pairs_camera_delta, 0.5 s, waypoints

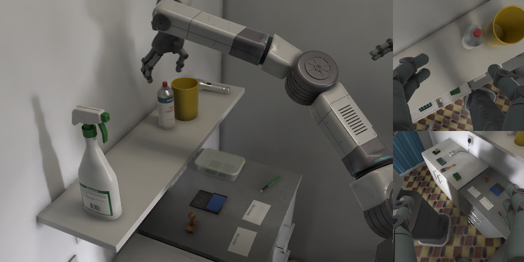R 584 -202 1225, -71 70 2, -45 -48 76, 126, tips 0 -75 146, 12 74 147, -12 74 147. L -96 -173 1218, -18 64 75, 84 -30 46, 84, tips 0 52 146, 12 -50 147, -12 -50 147. Camera 753, -1 -84 -54

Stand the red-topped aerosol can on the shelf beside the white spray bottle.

R: position x=+0 y=+0 z=+0 | L: position x=+9 y=+6 z=+60 rotation rx=+0.3 ry=+1.7 rz=+1.1 grip=+1 thumb thumb_x=+0 thumb_y=+1 thumb_z=+0 index index_x=+0 index_y=+0 index_z=+0 middle middle_x=+0 middle_y=+0 middle_z=+0
